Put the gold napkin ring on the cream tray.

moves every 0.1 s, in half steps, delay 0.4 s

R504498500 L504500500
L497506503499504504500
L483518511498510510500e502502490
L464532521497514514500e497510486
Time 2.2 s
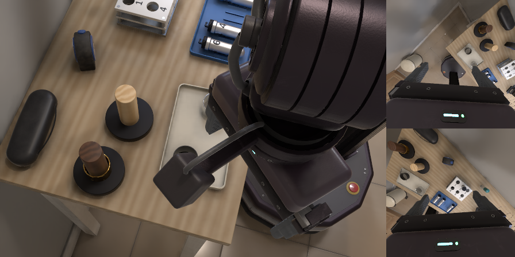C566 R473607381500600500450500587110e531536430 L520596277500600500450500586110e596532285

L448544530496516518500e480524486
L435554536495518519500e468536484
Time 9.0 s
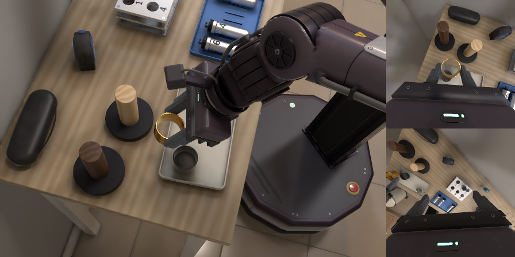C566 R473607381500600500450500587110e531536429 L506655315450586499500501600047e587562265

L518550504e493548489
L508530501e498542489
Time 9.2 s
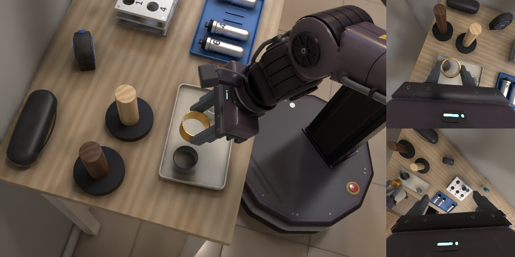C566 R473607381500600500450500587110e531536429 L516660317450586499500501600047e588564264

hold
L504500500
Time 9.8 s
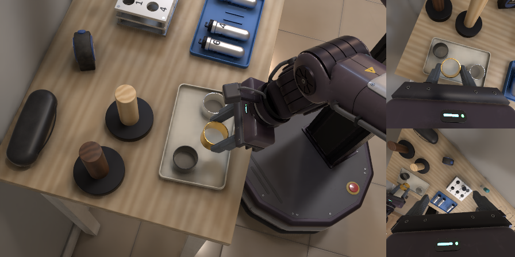C566 R473607381500600500450500587110e531536430 L522673319450587499500501600047e586573262

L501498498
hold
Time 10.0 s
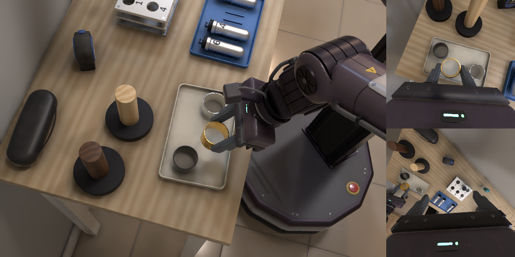C566 R473607381500600500450500587110e531536430 L522673319450587499500501600047e586573262

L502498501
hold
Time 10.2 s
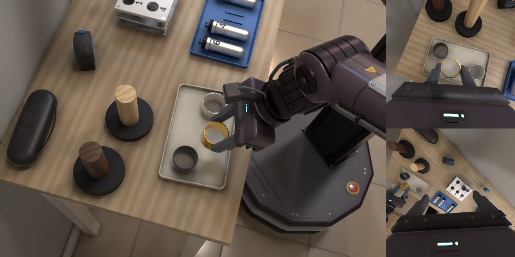C566 R473607381500600500450500587110e531536429 L522673319450587499500501600047e586573262

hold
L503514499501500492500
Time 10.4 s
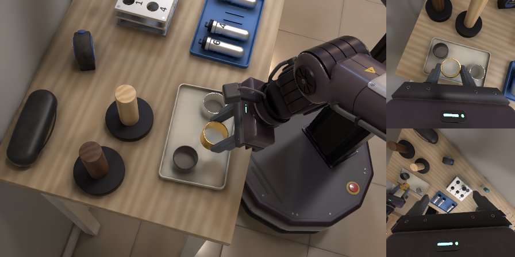C566 R473607381500600500450500587110e531536429 L522673319450587499500501600047e586573262

L504528500501500485500
L503536499501500485500
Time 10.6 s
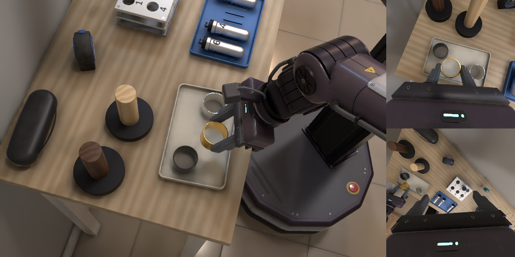C566 R473607381500600500450500587110e531536429 L522673319450587499500501600047e586573262

L503538499500500487500
L503530499
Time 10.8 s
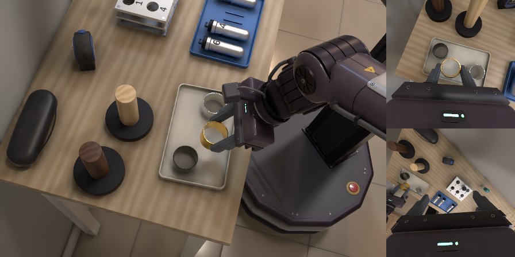C566 R473607381500600500450500587110e531536429 L522675319452588499500501600047e585574263

L503520499
L503508499500500500500
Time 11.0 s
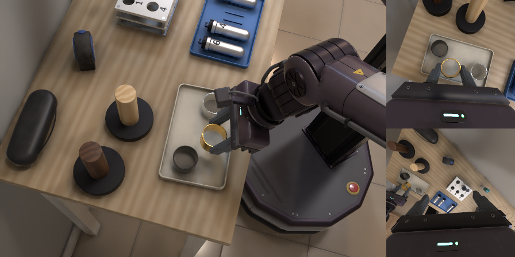C566 R473607381500600500450500587110e531536429 L522679319458591500500500600047e584576264

hold
hold
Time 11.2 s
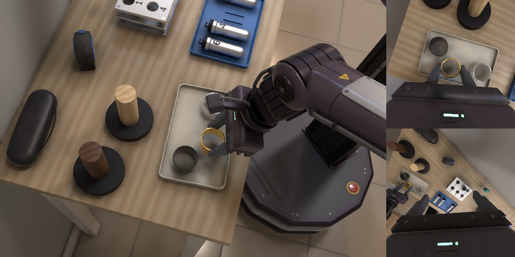C566 R473607381500600500450500587110e531536429 L522683319461592500500500600047e582579265

hold
L503500499500500500519
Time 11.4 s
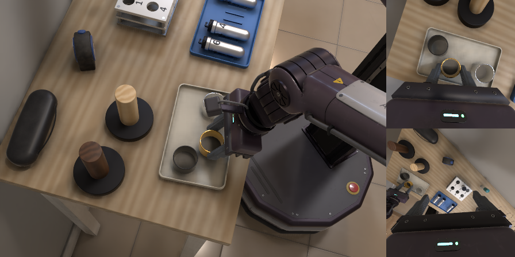C566 R473607381500600500450500587110e531536430 L522684319460592500500500600047e582580265

hold
hold
hold
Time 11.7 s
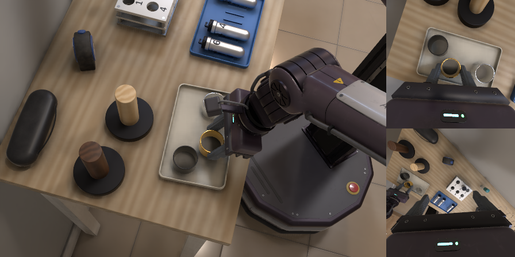C566 R473607381500600500450500587110e531536429 L522684319460592500500500600047e582580265

hold
hold
L504486501
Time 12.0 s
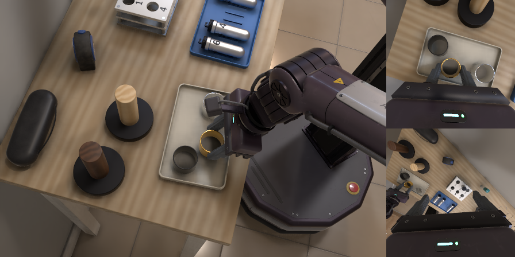C566 R473607381500600500450500587110e531536429 L522684319460592500500500600051e582580265

L504466501e501478503
L503442499e510460497
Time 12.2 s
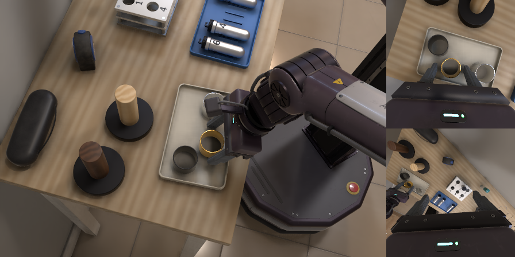C566 R473607381500600500450500587110e531536429 L522684319461592500500500600066e582580265

L503416499e514452497
L503404499e519448494
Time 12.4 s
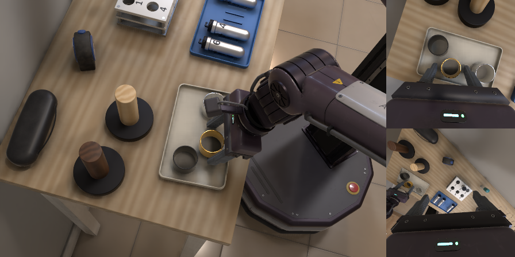C566 R473607381500600500450500587110e531536429 L522683319461592500500500600066e582579264

L503402499e520450497
L503418499e517460500
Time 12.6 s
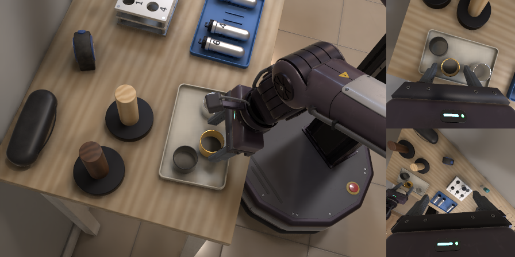C566 R473607381500600500450500587110e531536429 L522677319460592500500500600066e583575264

L503442499e513472500
L503466499
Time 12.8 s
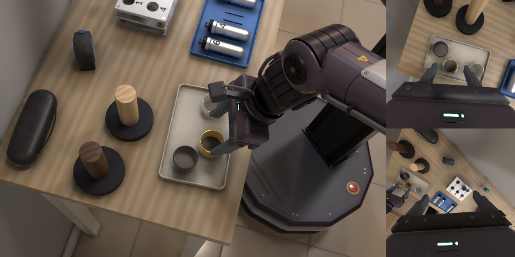C566 R473607381500600500450500587110e531536430 L522666319460592500500500600066e586569263

L500486500
hold
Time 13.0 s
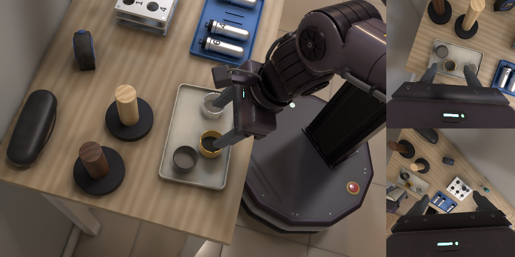C566 R473607381500600500450500587110e531536429 L522657319460592500500500600066e588564263

hold
hold
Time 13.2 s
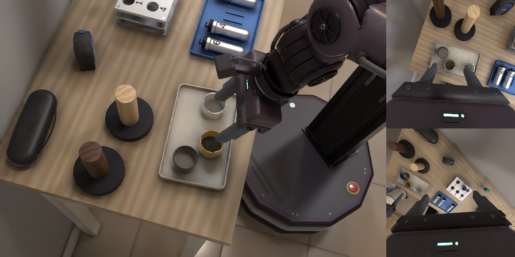C566 R473607381500600500450500587110e531536429 L522653319460592500500500600066e589561263

hold
hold
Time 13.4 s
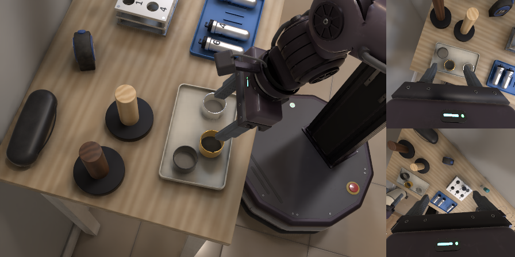C566 R473607381500600500450500587110e531536429 L522653319461592500500500600066e589561263

hold
hold
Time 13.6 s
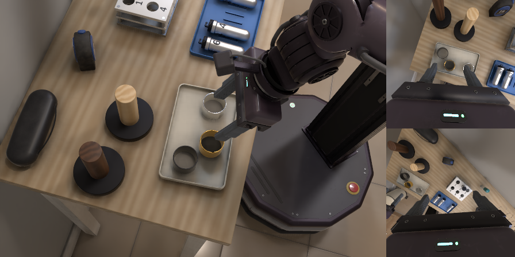C566 R473607381500600500450500587110e531536429 L521653319461592500500500600066e589561263

hold
hold
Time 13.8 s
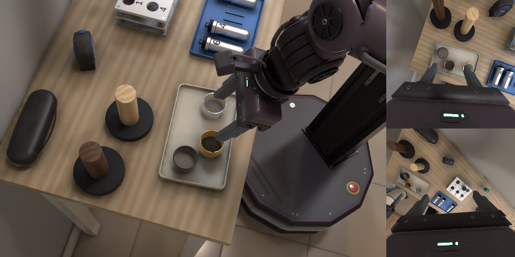C566 R473607381500600500450500587110e531536429 L522653319461592500500500600066e589561263

hold
hold
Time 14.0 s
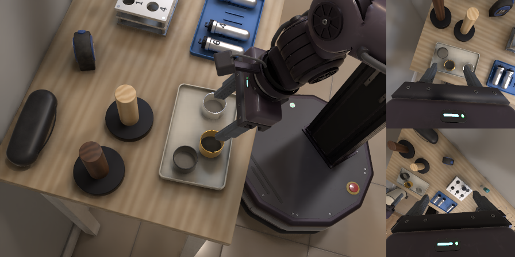C566 R473607381500600500450500587110e531536429 L522653319461592500500500600066e589561263

hold
hold
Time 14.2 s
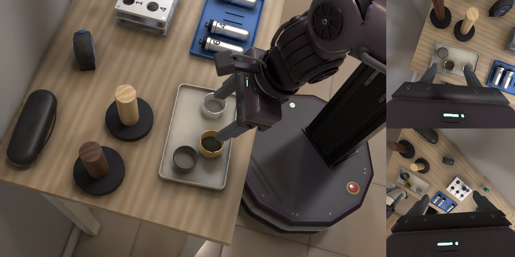C566 R473607381500600500450500587110e531536429 L522653319461592500500500600066e589561263

done
